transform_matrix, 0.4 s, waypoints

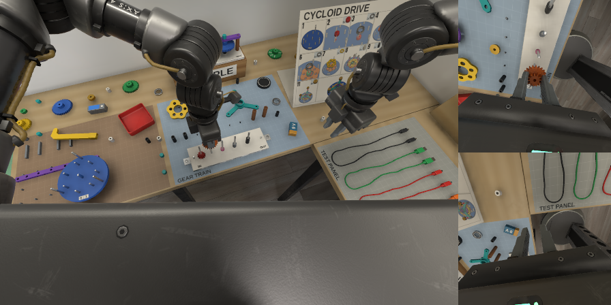R 420 -300 121, 0 0 -100, -92 -40 0, 24. L 399 54 104, 0 0 -100, -95 -30 0, 26. Base. Camera 111 -1 633, 42 0 -91, -1 -100 0
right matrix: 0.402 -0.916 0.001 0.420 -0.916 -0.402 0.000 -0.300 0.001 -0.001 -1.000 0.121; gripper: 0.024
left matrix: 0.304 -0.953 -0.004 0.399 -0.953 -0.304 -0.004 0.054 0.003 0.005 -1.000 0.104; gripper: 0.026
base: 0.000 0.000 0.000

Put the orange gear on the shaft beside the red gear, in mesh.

left matrix: 0.304 -0.953 -0.004 0.398 -0.953 -0.304 -0.004 0.054 0.003 0.006 -1.000 0.099; gripper: 0.000
